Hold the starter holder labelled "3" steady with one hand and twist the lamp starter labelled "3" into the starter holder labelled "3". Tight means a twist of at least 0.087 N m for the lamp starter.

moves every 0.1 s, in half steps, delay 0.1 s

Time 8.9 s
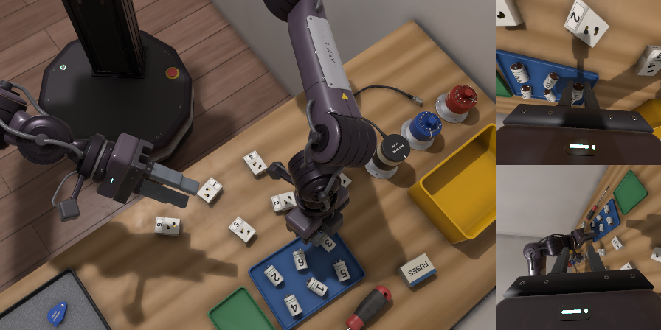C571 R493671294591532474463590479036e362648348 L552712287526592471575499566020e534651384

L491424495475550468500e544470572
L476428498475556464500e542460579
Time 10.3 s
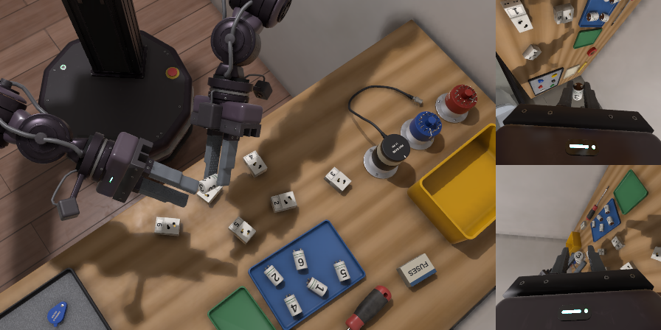C571 R493671295591532474463590479036e362648349 L500676301487550414567440455020e546621424

hold
hold
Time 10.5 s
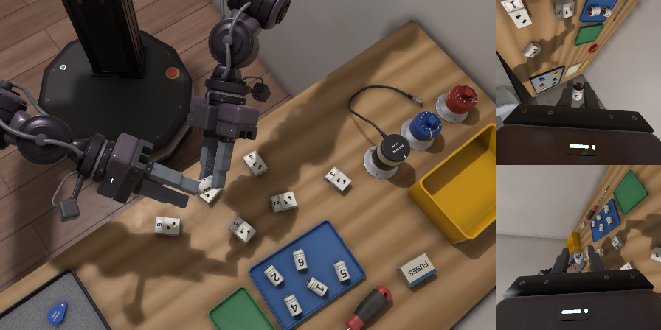C571 R493671294591532474463590479036e362648348 L500676300487550414567441455020e546621424

R505500509498500498500
R512504514
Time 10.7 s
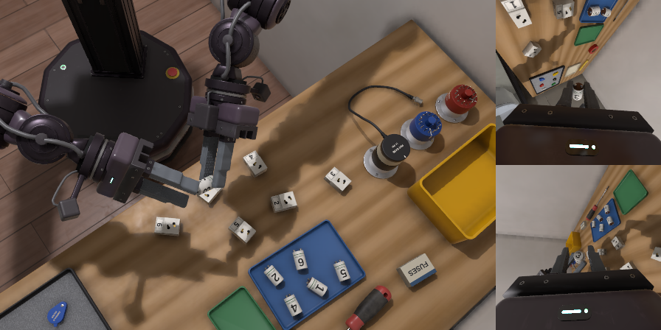C571 R493671295591532474463590479036e362648349 L500676301487550414567440455020e546621424

R514506516
R514506514498498500464
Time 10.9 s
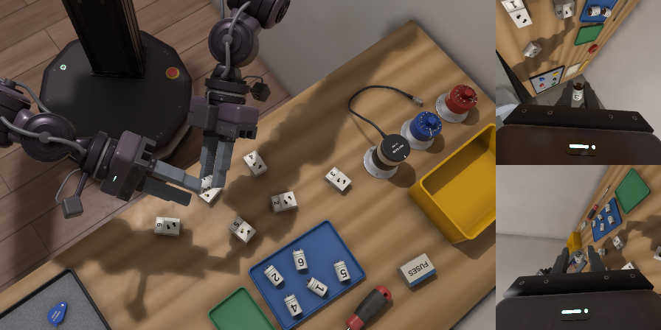C571 R495672296592531474463591479036e363649349 L500676300487550414567441455020e546621424

R508504511
R501502506
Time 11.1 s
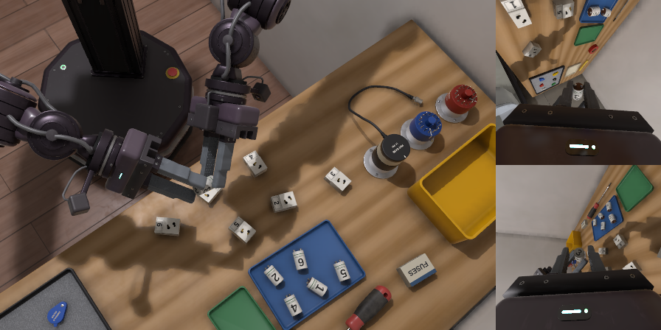C571 R496672297592531475464590478036e364649349 L500676300487550414567441455020e546621424

hold
R498498502
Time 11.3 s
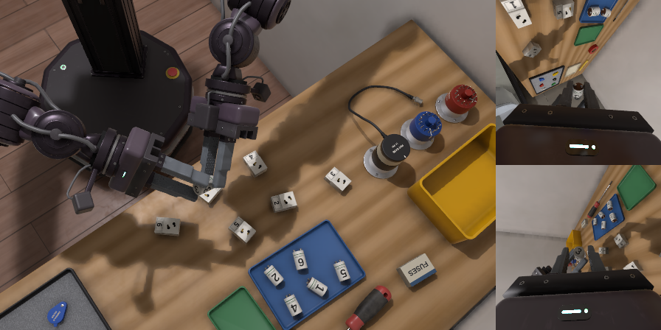C571 R497673298592531475464590478034e364649349 L500676300487550414567441455020e546621424

hold
hold
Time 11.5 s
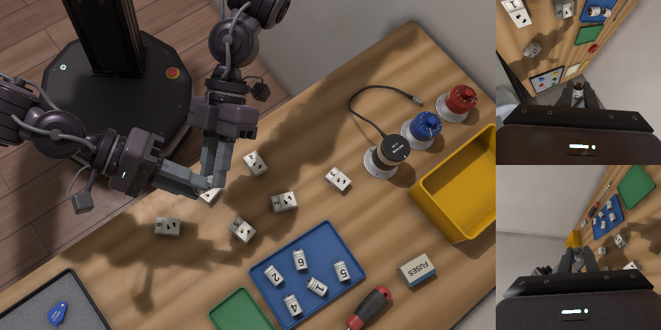C571 R497673298592531475464590478020e364649349 L500676300487550414567441455020e546621424

hold
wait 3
R495496505
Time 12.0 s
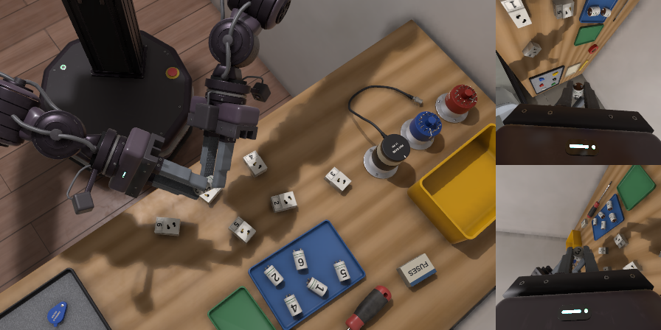C571 R497673298592531475464590478019e364649349 L500676300487550414567441455020e546621424

R495494505
hold
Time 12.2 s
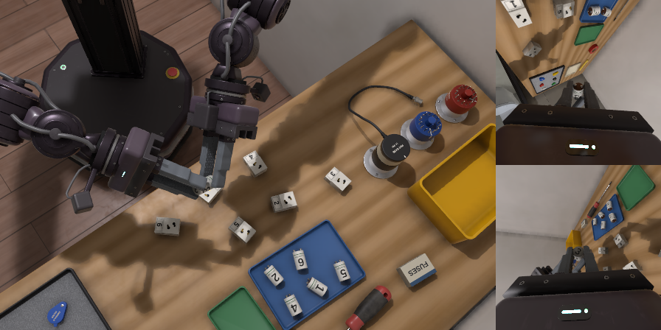C571 R496673298592531474463590478019e364649349 L500676301487550414567441455020e546621424

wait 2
L500500502500500498513
hold
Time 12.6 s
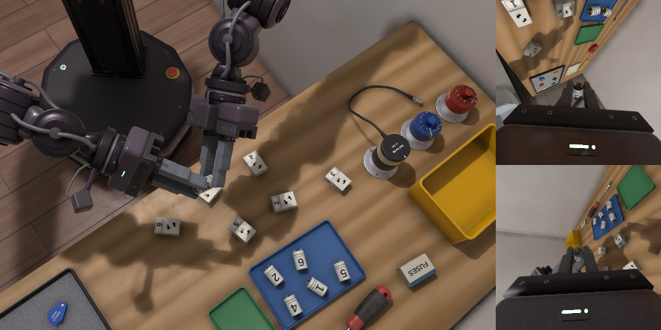C571 R496673298592531474463590478019e364649349 L500676301487550414567440455020e546621424

hold
hold
hold
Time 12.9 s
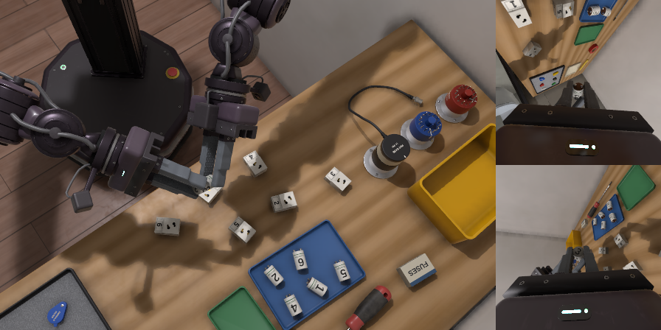C571 R496672298592531475464590478019e364649349 L500676301487550414567440455028e546621424

hold
R498500502 L500490514
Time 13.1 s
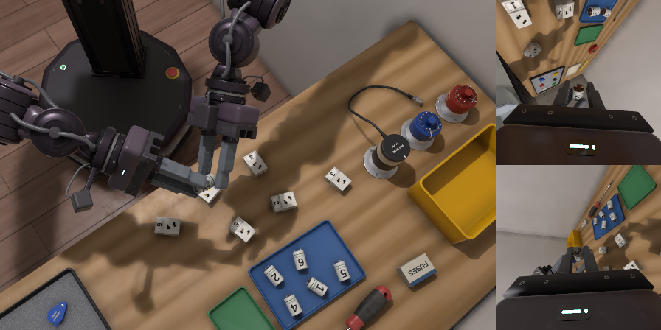C571 R496672298592531475464591478019e364649349 L500676301487550414567440455033e546621424

L504478537500500498500
L521480550503504480500
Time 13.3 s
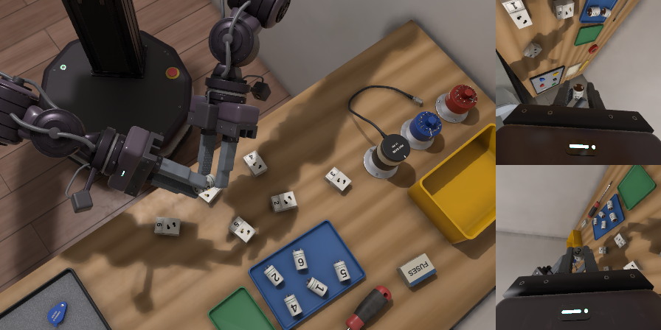C571 R496673298592531475464590478019e364649349 L500675303487550414566440455033e545617428

L540500543508510451500
R490506500493496505500 L560524534513514431513
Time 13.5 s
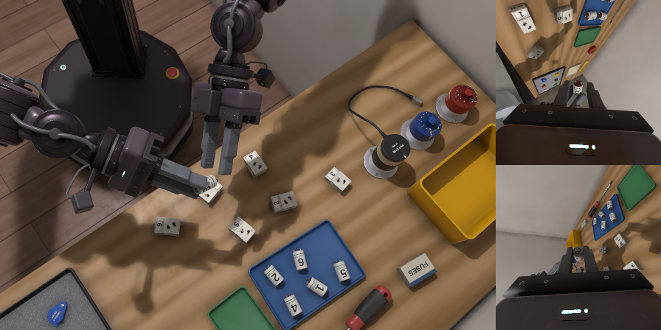C571 R496672298592531475464590478019e364649349 L504673308491553415558434453033e543612432

R477520492480486513500 L577540526518516426500
R461534490464474523500 L589548526520518426500
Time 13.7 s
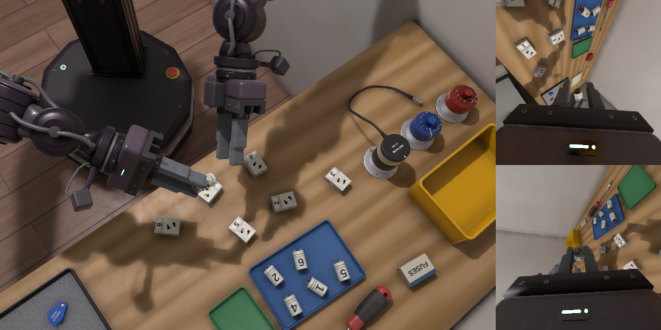C571 R495674298591532476462588473019e363647349 L511677311502558419535424446033e543610432

R451546490453464529500 L595554529523520427500
R441552489447458530500 L594558531527522429500
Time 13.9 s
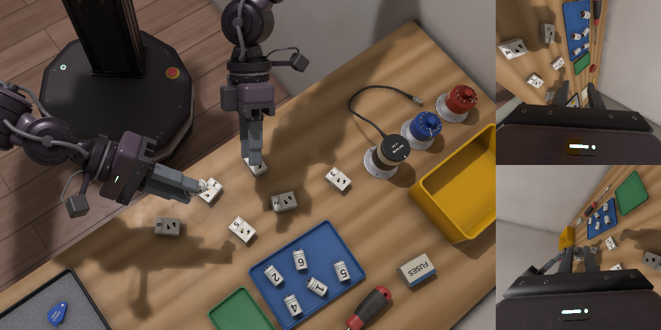C571 R491678296591538481458578455019e361643348 L522683314513563423508422438046e542608431

R433552486447454530500 L597560529531524432500
R426548482447452530500 L595562527534526434500
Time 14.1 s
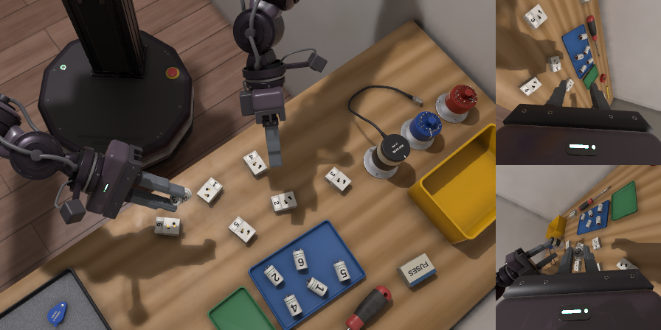C571 R484685295588545487459562433019e360639347 L532690317524566429482431430046e542608429

R420546480447450528500 L589562526538526435500
R415542477450446525500 L581558527540528437500
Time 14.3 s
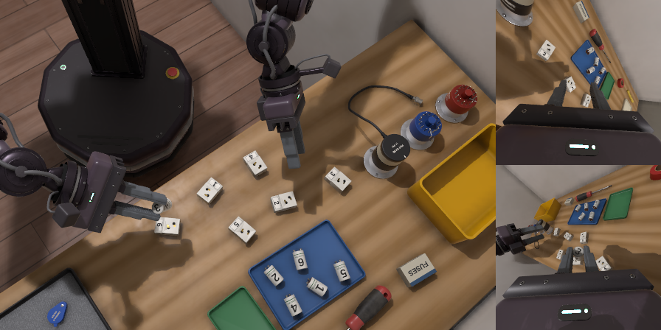C571 R476690292585553494468541415019e359634347 L543697320534569436460449424046e543609426

R409536476450444523500 L569552525542528440500
R416528479457452518500 L552544518538524449500
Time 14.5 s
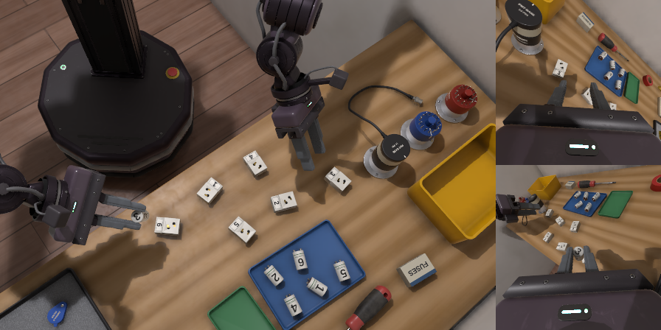C571 R466695289580560500484521404019e359630347 L552704322544569442442473423046e544613423

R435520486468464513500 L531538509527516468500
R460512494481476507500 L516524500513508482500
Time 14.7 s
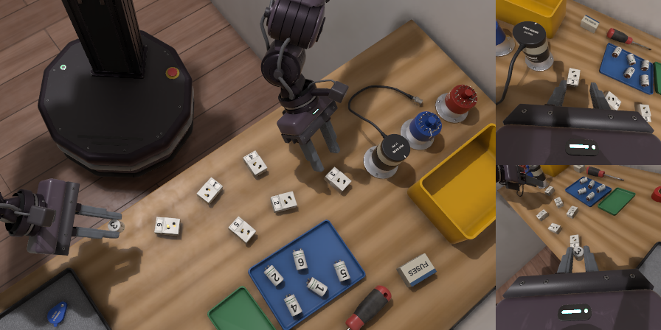C571 R457698287576565504500506400019e359627347 L557709324551569448432494426046e545617420

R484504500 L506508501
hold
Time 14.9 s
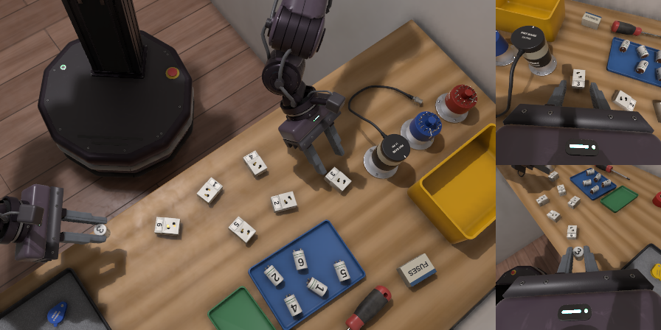C571 R454699286574566506508500400019e359627347 L559711324553568449431500428046e546619419

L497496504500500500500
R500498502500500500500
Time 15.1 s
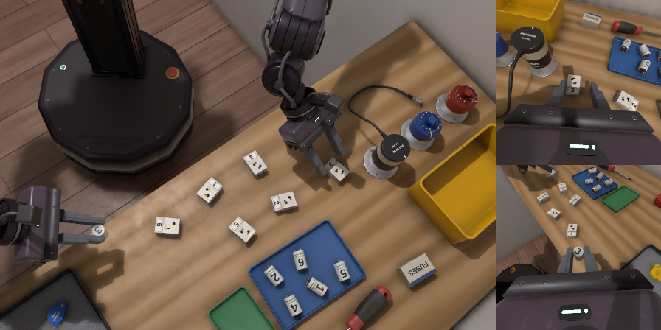C571 R454699286574567506508500400019e359627347 L559711324553568449431500428046e546619420

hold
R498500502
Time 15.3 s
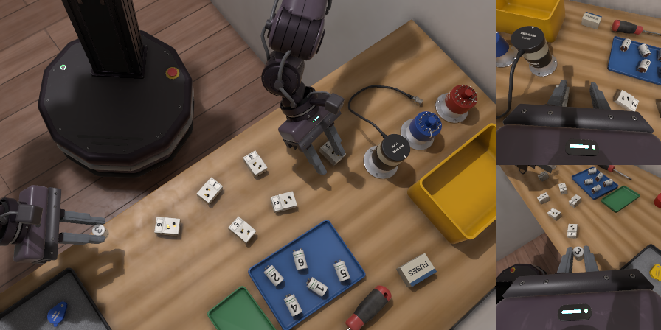C571 R454699286574567506508500400019e359627347 L559711324553568449431500428046e546619420

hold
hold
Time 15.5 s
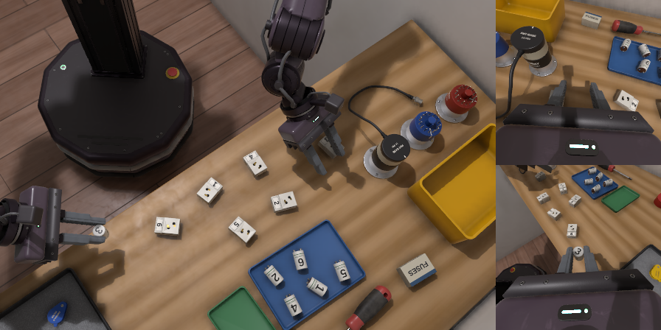C571 R454699286574567506508500400019e359627347 L559711324553568449431500428046e546619419

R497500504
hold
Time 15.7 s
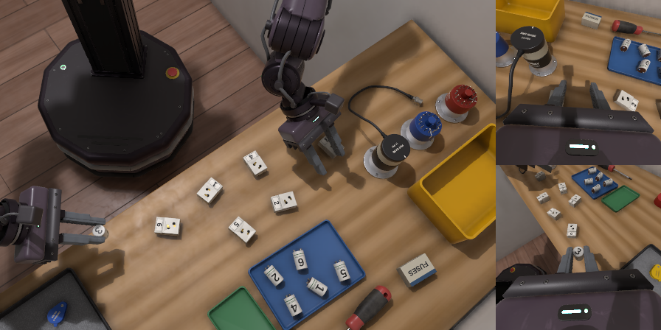C571 R454699286574567506508500400019e359627347 L559711324553568449431500428046e546619419

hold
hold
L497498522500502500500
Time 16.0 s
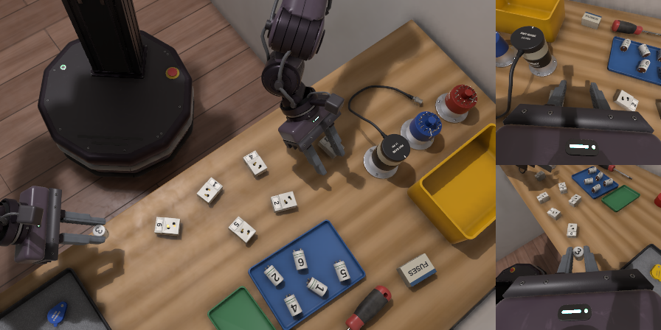C571 R454700286574567506508500400019e359628347 L559711324553568449431500428046e546619419

L495498544500504500500
L492498564500506500500
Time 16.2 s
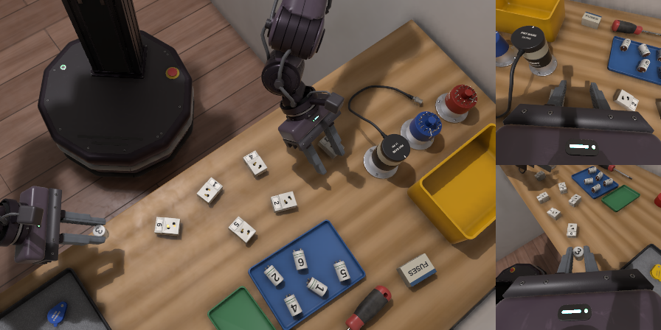C571 R454700286574567506508500400019e359628347 L558711325553568449430500428046e545617420

L491498573500506500500
L491498561500506500500
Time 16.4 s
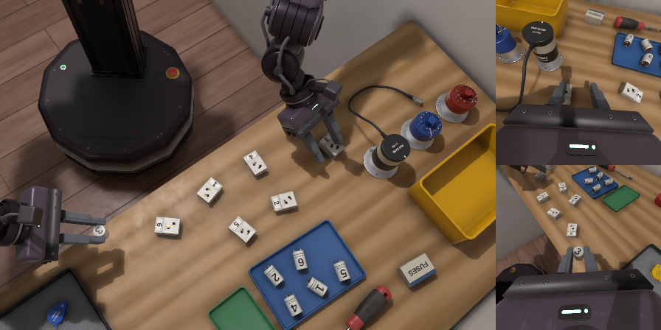C571 R454700286574567506508500400019e359628347 L558711334551568448428500430046e542605423

L493500543
L497500522
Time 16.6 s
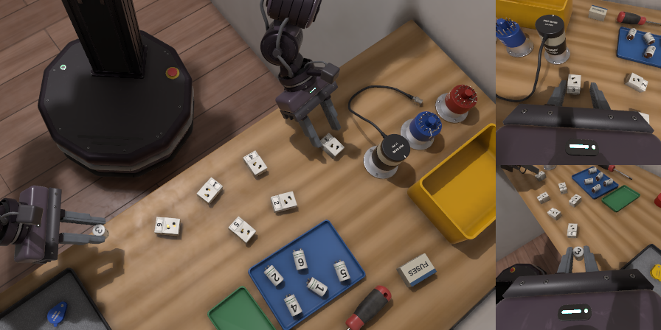C571 R454699286574567506508500400019e359628347 L557711339550568447427500431046e541603423

hold
hold
